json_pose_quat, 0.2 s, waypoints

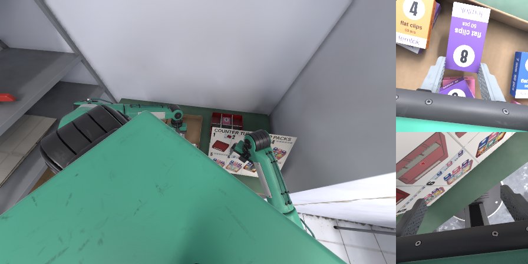R 424 24 1010, 0 0 -100, 0 -100 0, 110. L 340 405 887, -25 -22 -94, -66 75 0, 48. Base. Camera 107 47 1657, 40 33 -85, 64 -77 0
{"right": {"position": [0.424, 0.024, 1.010], "rotation": [0.001, 1.000, 0.000, -0.001], "gripper": 0.110}, "left": {"position": [0.340, 0.405, 0.887], "rotation": [0.159, 0.350, -0.921, 0.060], "gripper": 0.048}, "base": [0.000, 0.000, 0.000]}

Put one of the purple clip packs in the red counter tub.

{"right": {"rotation": [0.001, 1.000, 0.000, 0.000]}, "left": {"position": [0.479, 0.378, 0.947], "rotation": [0.083, 0.332, -0.939, 0.028], "gripper": 0.038}, "base": [0.000, 0.000, -0.001]}
